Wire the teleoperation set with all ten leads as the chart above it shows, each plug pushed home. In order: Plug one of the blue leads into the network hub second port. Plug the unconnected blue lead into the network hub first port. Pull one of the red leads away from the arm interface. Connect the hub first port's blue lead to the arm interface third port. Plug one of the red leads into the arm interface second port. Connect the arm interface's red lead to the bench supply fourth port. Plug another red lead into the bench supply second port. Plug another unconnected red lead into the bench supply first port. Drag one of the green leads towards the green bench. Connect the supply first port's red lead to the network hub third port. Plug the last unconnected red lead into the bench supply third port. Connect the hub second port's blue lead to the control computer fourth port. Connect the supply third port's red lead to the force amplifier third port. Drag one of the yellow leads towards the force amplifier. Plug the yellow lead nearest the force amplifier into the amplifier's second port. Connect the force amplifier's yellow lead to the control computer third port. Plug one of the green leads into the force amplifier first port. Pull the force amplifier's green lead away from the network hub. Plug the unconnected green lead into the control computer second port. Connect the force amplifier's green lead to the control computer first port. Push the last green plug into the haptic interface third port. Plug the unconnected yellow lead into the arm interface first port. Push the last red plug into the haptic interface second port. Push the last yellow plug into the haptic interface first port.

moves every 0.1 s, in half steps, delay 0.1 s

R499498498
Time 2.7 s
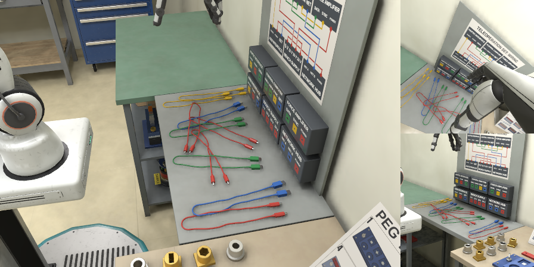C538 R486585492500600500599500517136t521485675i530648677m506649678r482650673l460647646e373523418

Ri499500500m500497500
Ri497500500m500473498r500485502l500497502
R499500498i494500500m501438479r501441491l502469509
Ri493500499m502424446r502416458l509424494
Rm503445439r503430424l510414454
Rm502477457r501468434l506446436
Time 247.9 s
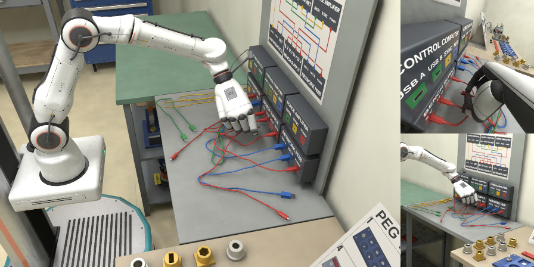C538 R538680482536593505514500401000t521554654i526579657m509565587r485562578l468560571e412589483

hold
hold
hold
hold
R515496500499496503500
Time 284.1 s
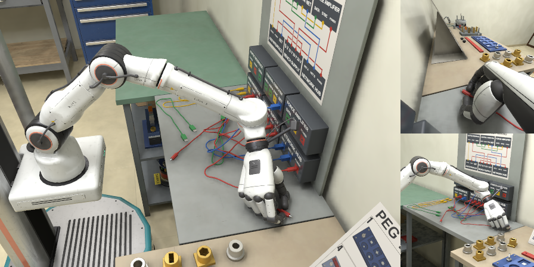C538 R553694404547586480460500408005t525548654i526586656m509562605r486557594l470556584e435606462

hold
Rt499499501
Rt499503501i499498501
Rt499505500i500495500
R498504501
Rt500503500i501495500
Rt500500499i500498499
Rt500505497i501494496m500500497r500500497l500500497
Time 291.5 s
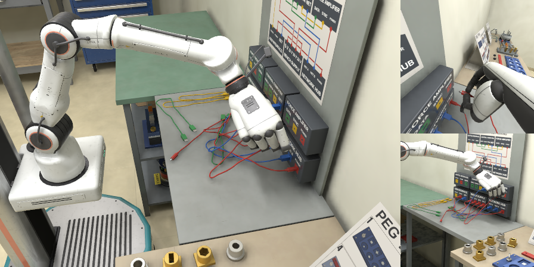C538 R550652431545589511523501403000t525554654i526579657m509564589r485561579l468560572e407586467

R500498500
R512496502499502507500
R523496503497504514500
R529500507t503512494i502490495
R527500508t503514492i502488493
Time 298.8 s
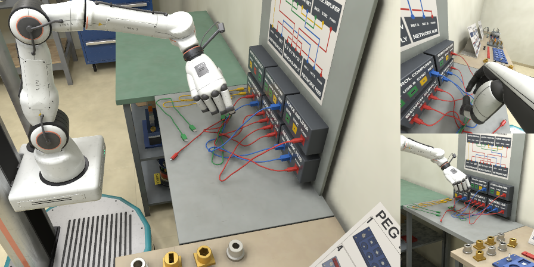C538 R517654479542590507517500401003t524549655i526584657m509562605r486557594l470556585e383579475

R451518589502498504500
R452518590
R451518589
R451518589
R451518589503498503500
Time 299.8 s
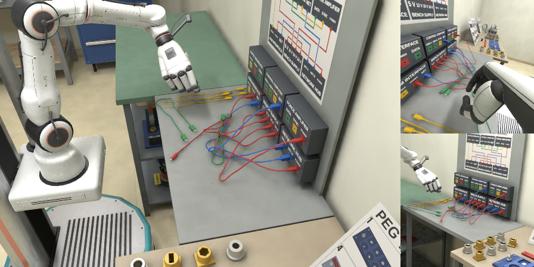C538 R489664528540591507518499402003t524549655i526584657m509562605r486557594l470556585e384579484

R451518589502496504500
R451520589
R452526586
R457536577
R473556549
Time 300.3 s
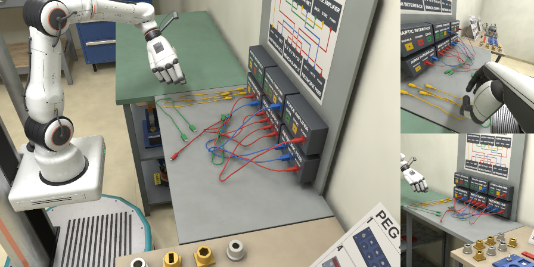C538 R477669550539592507519499402003t524549655i526584657m509562605r486557594l470556585e387583496

R488568518
R497546503
hold
R499498498
hold
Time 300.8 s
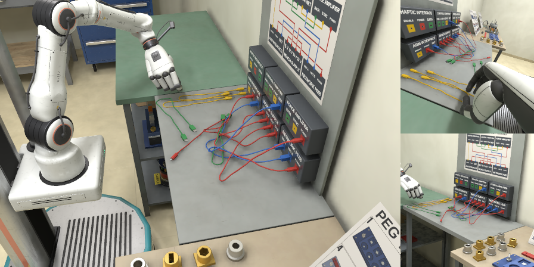C538 R472681559539592507519500402003t524549655i526584657m509562605r486557594l470556585e389585503

hold
hold
R499500498
R501500497
hold
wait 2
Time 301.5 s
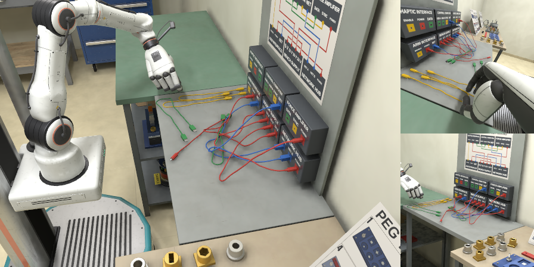C538 R472682559539592508519500402003t524549655i526584657m509562605r486557594l470556585e389585502

R520522507500508500500
R537546515501516502500
R531552511501512502500
R512542503
R502528499
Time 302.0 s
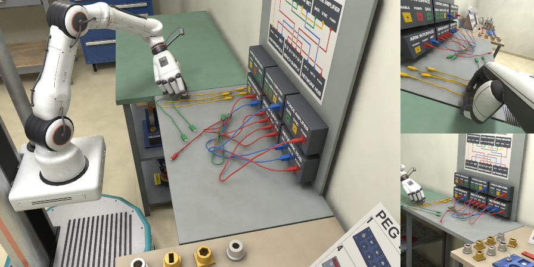C538 R478691561538592504511500401003t524549655i526584657m509562605r486557594l470556585e395590510

R499518498502500499500
R499510498
R499506498500500500500
hold
hold
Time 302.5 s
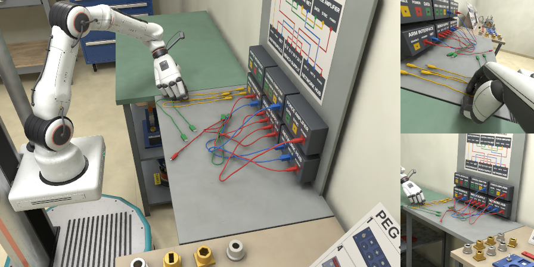C538 R478694561539592505511500401002t524549654i526584657m509562605r486557594l470556585e396591511

Rt500505500i500495500
hold
R498504496i500495500
Rt499503501i500496501
Ri500496501
Rt499503500i500495500
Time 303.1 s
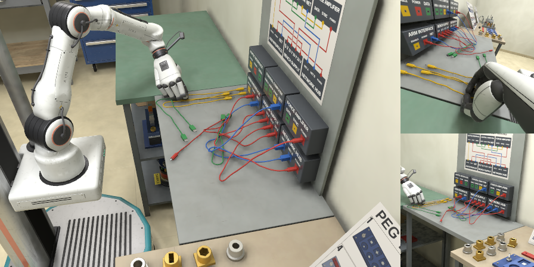C538 R478694561539592505511501401000t525554654i526578657m509562605r486557594l470556585e396591511

Rt500503500i501495499
Rt500504500i501495499
hold
Rt499501500i500498499r500500499
Rt500505497i501494496m500500497r500501497l501500497
Rt501509495i502490494m500499495r500500496
Rt501510495i502489494r500500496l501501496
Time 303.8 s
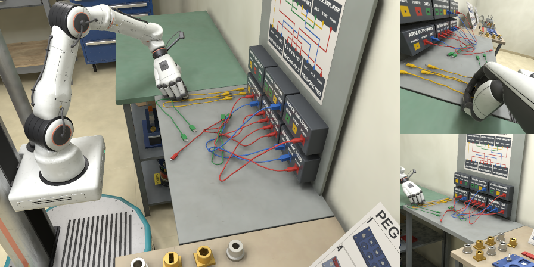C538 R478694561539592505511501401000t525557654i527574657m509562605r486557593l470556584e396591511

Rm500500495r500500496l501501496
Rm500500495r500500496
Rr500500496l500501497
Rm500500496r499501496l500501497
Rm500500496r499501496l500501497
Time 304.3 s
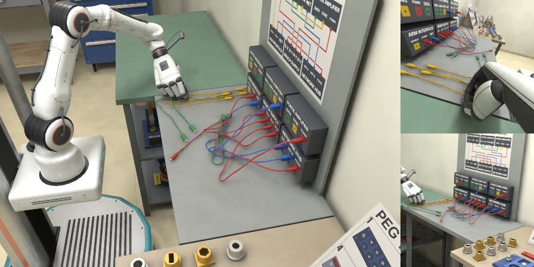C538 R478694561539592505511501401000t525556654i527574657m509561597r486557587l470557578e396591511

Rm500500496r500501496l500501497
Rm500501496r500501496l500501497
Rl500501497
Rm500502498r499502498
Rm500502498
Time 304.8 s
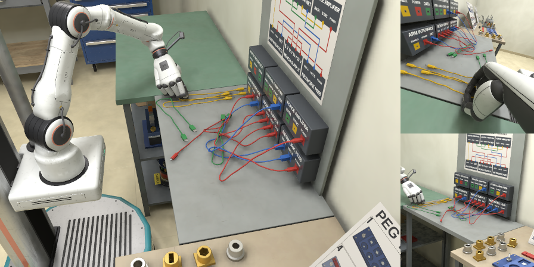C538 R478694561539592505511501401000t525556654i527574657m510563590r486558580l469559573e396591511

R498498496r499502499
R493482494r500502499
R491468493500498500500t501509496i502491495
R491462493t500506497i501494496
R491460493500498500500t500505497
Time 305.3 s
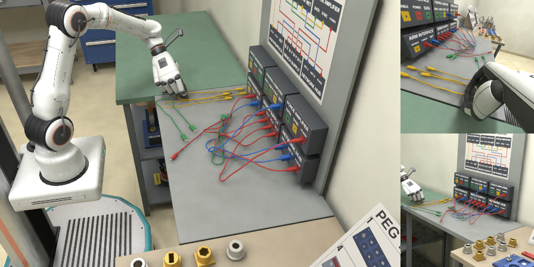C538 R477689560539592505512501401000t525556655i527574657m510565589r486561579l469559572e395590509

R489454494t500505498i501494497
R484444489500496500500
R481432486
R480424485500496500500t500507497i501493496
R481422486t501508496i502492495
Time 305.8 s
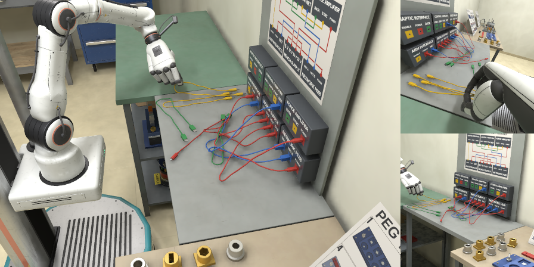C538 R473674558538592507515501401000t525556655i526574658m510565589r486561579l469559572e389585502

R478422485497496499500t501509495i502491494
R478422485497496499500t501510495i502490494
R483420486500496500500t501511494i502489493
R488418483500496500500
R492416482
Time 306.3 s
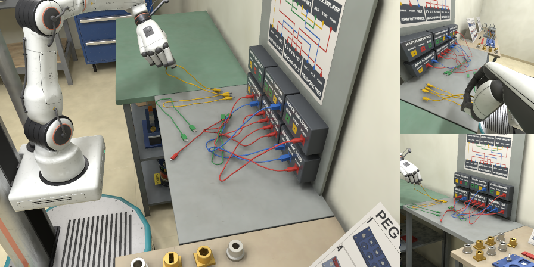C538 R468652554538592509520501402000t525557655i526574657m510565589r486561579l469559572e383581492

R497412484500498500500
R504412483500496500500
R505412481497496499500
R505412481497496499500
R503410481500496500500
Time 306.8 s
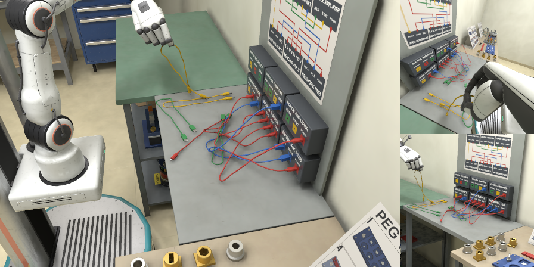C538 R467628550538592510524501403000t525557655i527574657m510565589r486561579l469559572e379579486

R504418474
R507428460
R509440446499504498500
R511450434499506498500
R510460432499508498500
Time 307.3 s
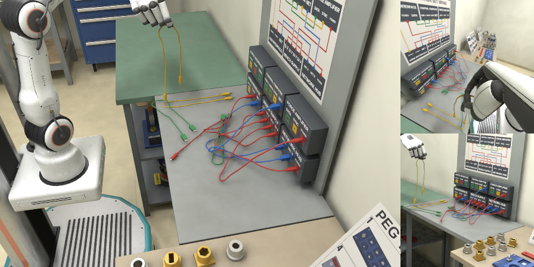C538 R469609540538592511524501403000t525557655i527574657m510565589r486561579l469559572e378578482

R509462431499508498500
R508472447498506501500
R503486472
hold
Rt501509495i502490494
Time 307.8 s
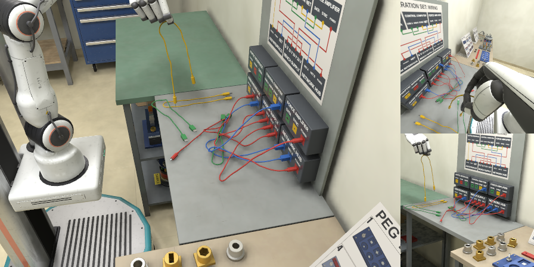C538 R471602527538592509520501402000t525557655i527574657m510565589r486561579l469559572e375578477

Rt500506497i501493496
Rt500505498i501494497
hold
hold
hold
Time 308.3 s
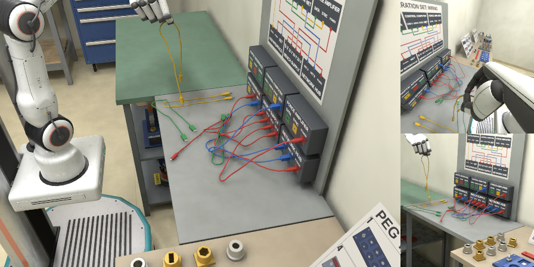C538 R471602527538592508520501402000t525556655i526574658m510565589r486561579l469559572e375578477

hold
hold
hold
hold
hold
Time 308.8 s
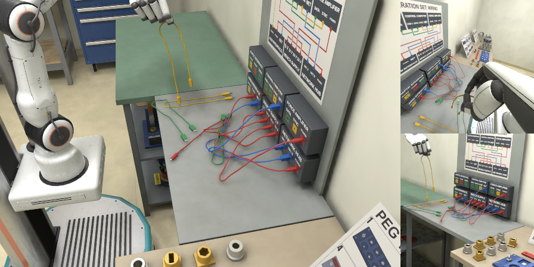C538 R471602527538592508520500402000t525556655i526574658m510565589r486561579l469559572e375578477

hold
hold
R499498492
R505498461500502500500
R510496426500506500500
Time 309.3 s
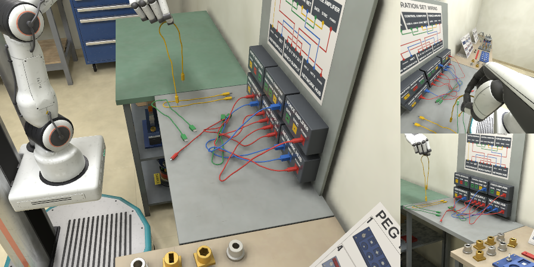C538 R471602526538592508520500402000t525556655i526574658m510564589r486561579l469559572e375578477

R512494406502506499500t500507497i501493496
R511492399500506500500t501508496i502492495
R512492397500508500500t501509495i502491494
R512494397499508498500t501510495i502490494
R512494397497508499500t501511494i502489493
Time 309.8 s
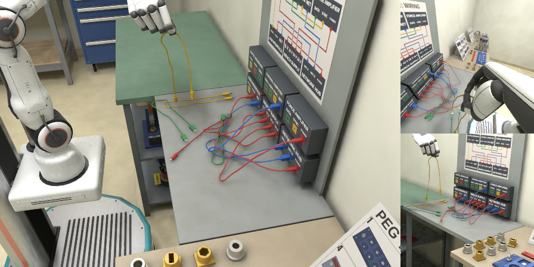C538 R476601500538592507514502401000t525557655i527574658m510564589r486561579l469559572e367578468

R512494397497508499500
R514496396497508499500
R516498395497508499500
R515500398497508499500
R515500398497508499500
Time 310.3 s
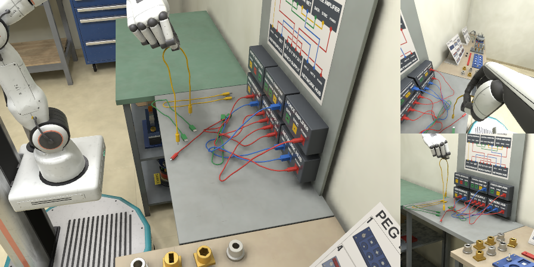C538 R480600475539592505509502400000t525557655i526574658m510564589r486561579l469559572e358579466

R517502397497508499500
R517502397496508500500
R517502397496508500500
R517500397497508499500
R516502400497508499500
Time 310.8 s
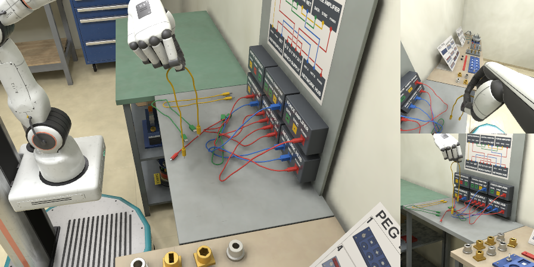C538 R485601444538592503503502400000t525557655i526574658m510564589r486561579l469559572e358579470

R516500400497510497500
R516502406497510499500
R514504416497508499500
R511506424497506499500
R510508432
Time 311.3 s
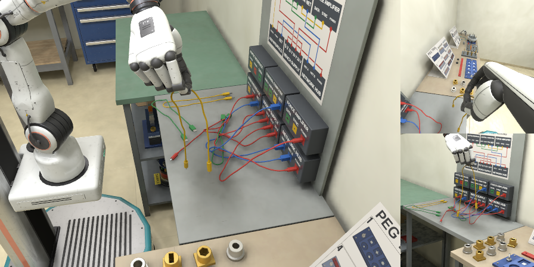C538 R490602419539592500496502400000t525557655i526574658m510564589r486561579l469559572e365578472

R511510434497504499500
R510514437497504499500
R511516439497504499500
R510520441497504499500
R508528457
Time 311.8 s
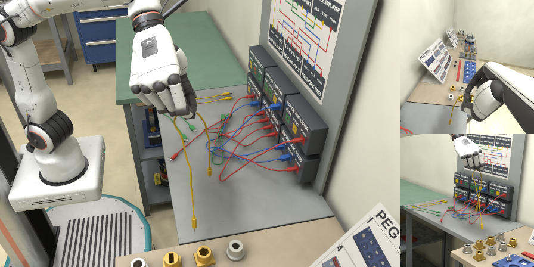C538 R493605401539592499493501400000t525557655i526574658m510564589r486561579l469559572e372578471

R506536478497502499500
R504540489
R505542496
R509542511499502498500
R518542527499504498500t501510495i502490494
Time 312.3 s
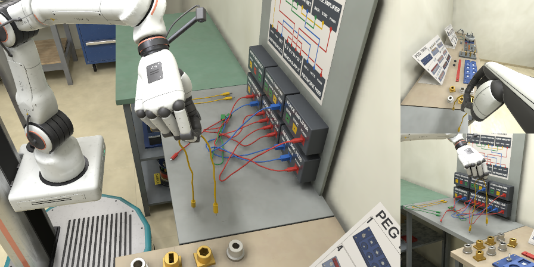C538 R495616396539592498492501400000t525557655i526574658m510564589r486561579l469559572e374578470

R521540534498506501500t501509496i502491495
R521540534498506501500t500505497i501494496
R518540536500506500500t500506497
R514542538502508499500t500507496i501492495
R510544539503510501500t500506497i501493496
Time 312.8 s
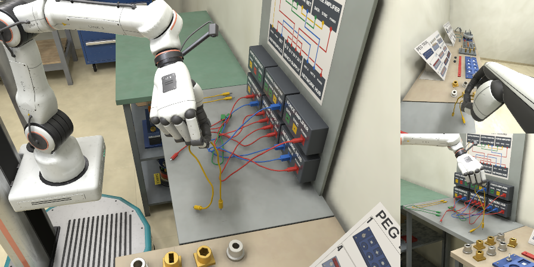C538 R500628405539592494486500401000t525556655i526574658m510564589r486561579l469559572e375578470

R505544541501510502500t501507496i502492495
R492546547500512500500t500506497i501493496
R481544552502514499500t501507496i502492495
R475546554502514499500t500506497i501494496
R476548552500512500500t500507497i501493496
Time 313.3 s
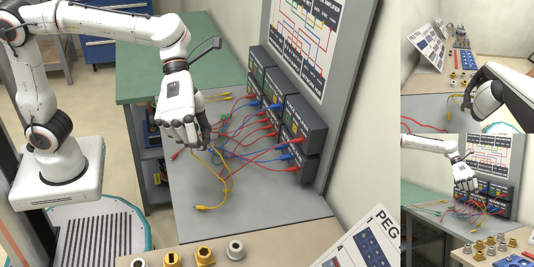C538 R498640418538592490474500403000t525556655i527574658m510564589r486561579l469559572e376578470

R476554552501512502500t500508496i501492495
R477556549503512501500t501509496i502491495
R479560548503512501500t501510495i502490494
R480562545503512501500t501511494i502489493
R480564545501512502500t501510495i502490494
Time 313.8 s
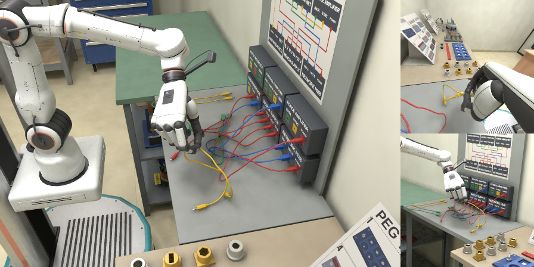C538 R492656431537592485462500407000t525557655i526574658m510564589r486561579l469559572e375578471

R481562543501512502500t501511494i502489493
R483564542503512501500t501510495i502490494
R484564539503512501500t501511494i502489493
R487564536503510501500
R488562533503510501500
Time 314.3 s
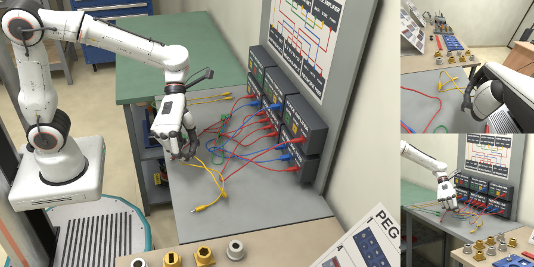C538 R487674443535592480451500413000t525557655i526574658m510564589r486561579l469559572e382578473

R489558531503510501500
R490554526503508501500
R493548518503504501500
R497540512503502501500
R498522505
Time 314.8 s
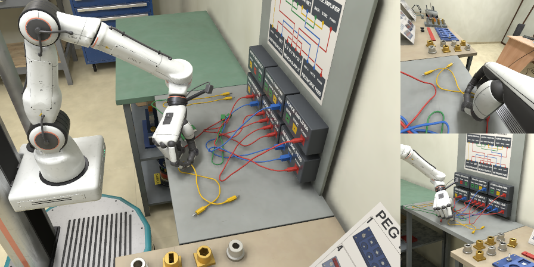C538 R485689450533592478445500416000t525557655i526574658m510564589r486561579l469559572e390580475

R498506501
R497498499500500500500t501510495i502490494
Rt500506497i501493496
Rt500505497i501494496
hold
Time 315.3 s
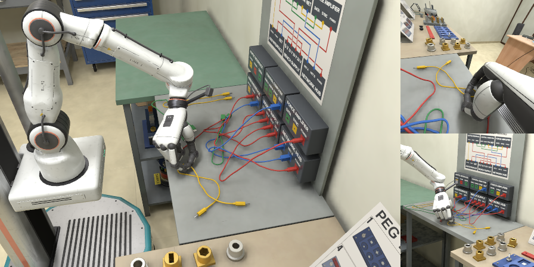C538 R485691450533592478445500417000t525557655i526574658m510564589r486561579l469559572e392580476

hold
R500502500
R500504500t500502498i501499497m500498504r500499502l501499502
R499506498t500497499i500506498m500495508r500497508l501497508
R497504499t500493500i499509499m499499510r500495510l501498508
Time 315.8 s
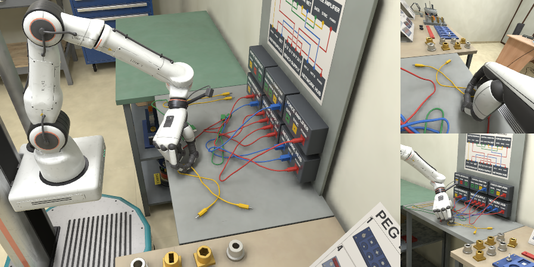C538 R485692450533592479445500417000t525557654i527575657m510563591r486560581l469559573e393580476

Ri498509501m499500507r500498511l500498505
Ri499505501m500500505l500500502
Rm500500503r500500503l500500502
Rm500500503r500500502l500500502
Rm500500503r500500501l500500502
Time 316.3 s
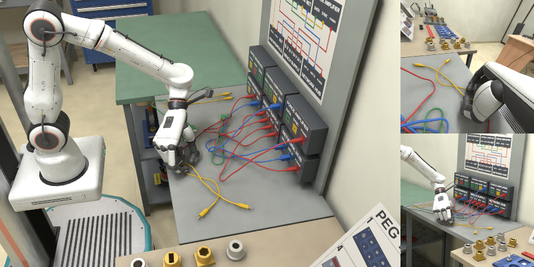C538 R485692450533592479445500417002t525549655i525584657m509561601r486557593l469557581e393580476

Rm500500503l501500502
Rm500501503
R502484499l501499501
R501466497l500499501
R503458492500498500500
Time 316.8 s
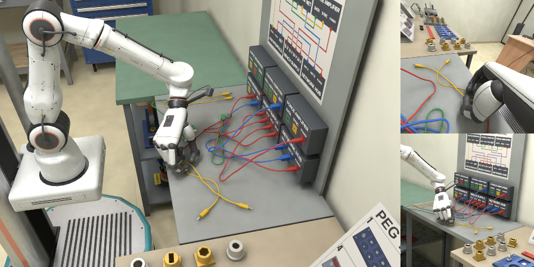C538 R485690450533592479445500417002t525549655i525584657m509562605r486557594l470556584e392580476

R507460486500496500500
R512460473500488500500
R517462458500478500500
R518462451500474500500
R518464455500476500500
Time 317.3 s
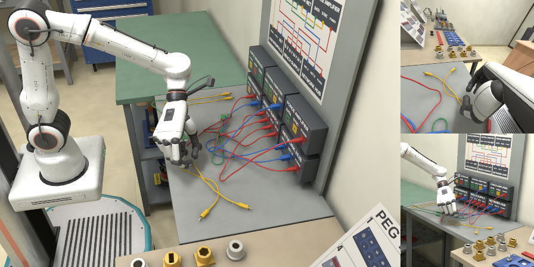C538 R489679443535592484456501410002t525549655i525584657m509562605r486557594l469556584e385579473

R512476471499484498500
R504490489
hold
hold
R519470503t500499500i500501500
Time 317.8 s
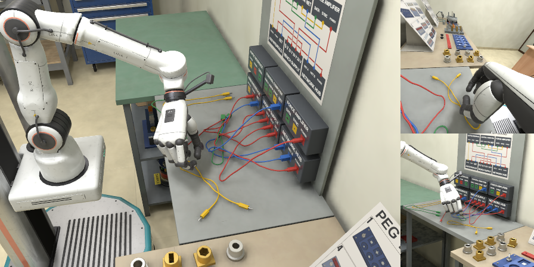C538 R491675438537592487465501407002t525549655i525584657m509562605r486557594l469556584e380578472

R539440505
R554426499
R561432485t500499500
R561462454500498500500
R555496426499494498500
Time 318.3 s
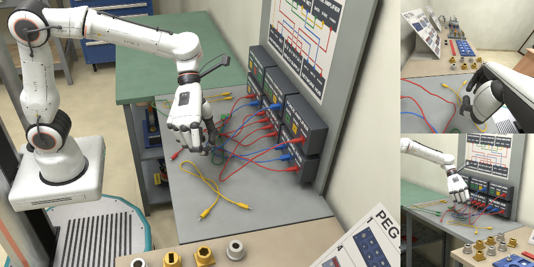C538 R504660436536592487464501407004t525548655i526585657m509562605r486557594l469556584e386579472

R550516413499494498500
R543526414497494497500
R535550429
R524574448
R510584474499500498500
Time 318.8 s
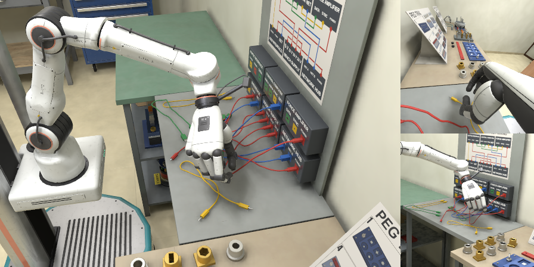C538 R516669416537592488469500405004t525548655i526585657m509562605r486557594l469556584e399582468

R501580491
R498548501
hold
hold
hold
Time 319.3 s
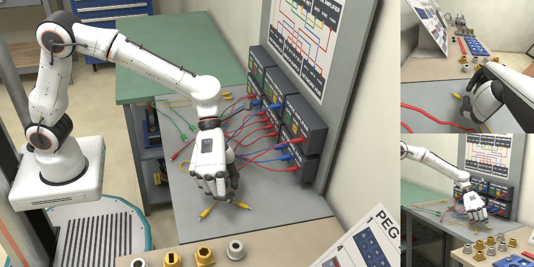C538 R517682414537592488469500405004t525548655i526585657m509562605r486557594l469556584e405585466

R514512492
R530524485500502500500
R530532485
R519528489501502497500
R508528494
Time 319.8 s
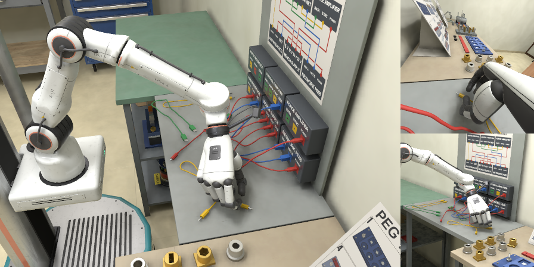C538 R523688411537592488468500405004t525548655i526585657m509562605r486557594l469556584e412588465

R499528498
R497524499
R498516501
R498508501
hold
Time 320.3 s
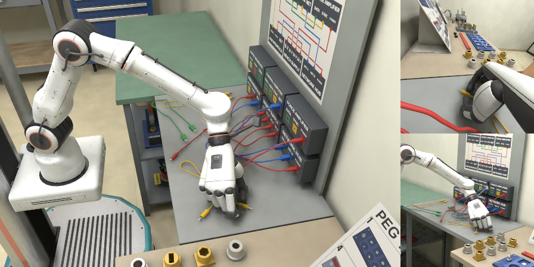C538 R524694411538592488467501406004t525548654i526585656m509562605r486557594l469556584e415590464

hold
Rt499504500i500495500
R498504501
hold
Rt500499500i500501500
Rt501503499i501496498m500500498r500500498l501500499
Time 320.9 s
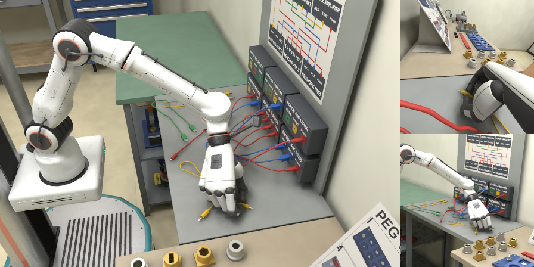C538 R524694411538592488467501405000t525551654i526581656m509562605r486557594l469556584e415590464

Rt501508496i502491495m500499495r500500496l501501496
Rt501512495i502488494r500500496
R497502499m500500495r500500496l501501496
Rt501511496m500500495r500500496l501501497
Rr500500496l501501497
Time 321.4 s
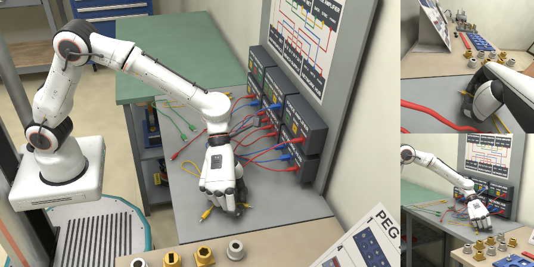C538 R524694411538592488467501405000t525553653i526579655m509562599r486557589l470557580e415590464

Rm500500496r500501496l500501497
Ri502490496m500500496r500501496l500500497
Rm500500496r500501496l500501497
Rm500500496r499501496l500501497
hold
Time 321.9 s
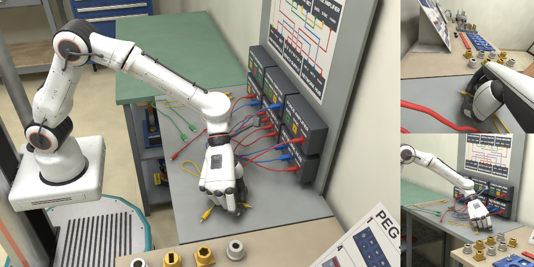C538 R524694411538592488467501406000t525553653i527578655m509562593r486558583l470558575e415590464

Rt502511495m500502498r499502498l500501498
hold
R497496499t503518491i503485491r500502499
R497482499t503522489i503481489r500502499
R497468499m500501499
R498460501t503518491i498484491m500501498r499502498l500500499
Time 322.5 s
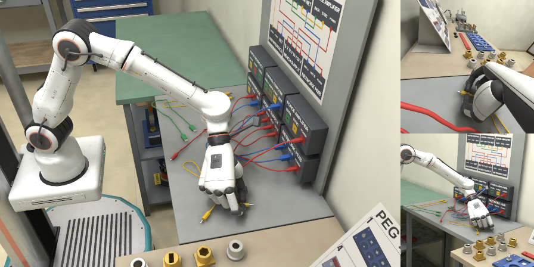C538 R524693411538592488467501406000t525553654i531578656m509564590r486560580l469560572e414589464

R496448500498492501500t503513494i499488494m500501497r499501497l500501498
R495428498498478501500t503510495i499490495r500501498l500501499
R491406495498468501500m499500500
R489396496498466501500t503513494i502488494m500499501r500500501l501499501
R490394498498468501500t503515492i503486492
